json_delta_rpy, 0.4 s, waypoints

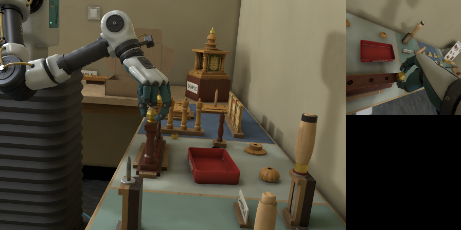R 499 -463 934, 1 0 -100, 84 -54 1, 31, tips 15 24 125, 24 69 125, 6 70 126, -10 40 65, -22 40 59. Base. Camera 568 -1233 1117, -2 97 -23, 100 4 7

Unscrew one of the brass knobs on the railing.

{"arm": {"position": {"x": 0.6, "y": 0.8, "z": -1.5}, "rotation": {"roll": 0.0, "pitch": 0.5, "yaw": -51.6}, "grip": 0.21, "thumb": {"thumb_x": 0.0, "thumb_y": 6.0, "thumb_z": 0.0}, "index": {"index_x": 0.0, "index_y": -5.0, "index_z": 0.0}, "middle": {"middle_x": 0.0, "middle_y": -6.0, "middle_z": 0.0}, "ring": {"ring_x": 0.0, "ring_y": 1.1, "ring_z": 1.2}, "little": {"little_x": 0.5, "little_y": 0.2, "little_z": -0.7}}}
